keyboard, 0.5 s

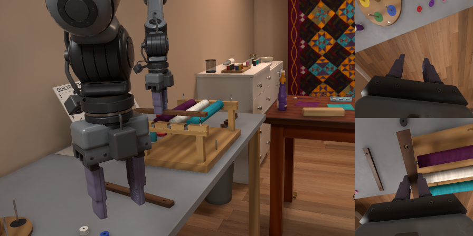R -70 267 1112, -1 100 0, 43 0 90, 23. L -98 239 450, 0 100 0, 82 0 57, 48. Base. Camera 1262, -2 26 97, 100 6 0

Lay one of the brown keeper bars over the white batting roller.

R> d1 f9 x23
